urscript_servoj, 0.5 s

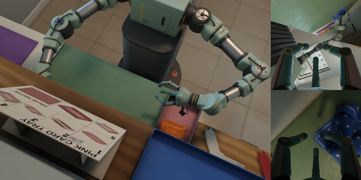R joints 84 31 -84 50 -103 62 -33, 765 -241 58, 51 31 -80, -68 -42 -59, 54, tips 0 -35 146, 31 18 146, -30 18 146. L joints 78 71 -79 108 -47 65 -2, 435 192 187, 2 -94 -34, 100 2 0, 44, tips 0 30 147, 26 -15 147, -26 -15 146. Torso joints 249. Base. Camera 877 241 1191, -36 -15 -92, -44 90 3
servoj([1.4643, 0.5327, -1.4747, 0.8665, -1.7973, 1.0776, -0.5690]) # right
rq_move(157) # right
set_thumb([0.000, -0.035, 0.146]) # right
set_index([0.031, 0.018, 0.146]) # right
set_middle([-0.030, 0.018, 0.146]) # right
servoj([1.3638, 1.2424, -1.3804, 1.8815, -0.8166, 1.1353, -0.0367]) # left
rq_move(176) # left
set_thumb([0.000, 0.030, 0.147]) # left
set_index([0.026, -0.015, 0.147]) # left
set_middle([-0.026, -0.015, 0.146]) # left
set_torso([0.249])
set_base([0.000, 0.000, 0.0000])

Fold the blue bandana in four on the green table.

servoj([1.4663, 0.4082, -1.5081, 0.6355, -1.7792, 1.1574, -0.6737]) # right
set_middle([-0.031, 0.018, 0.146]) # right
servoj([1.3641, 1.2422, -1.3807, 1.8810, -0.8170, 1.1362, -0.0359]) # left
set_base([0.000, 0.000, -0.0004])
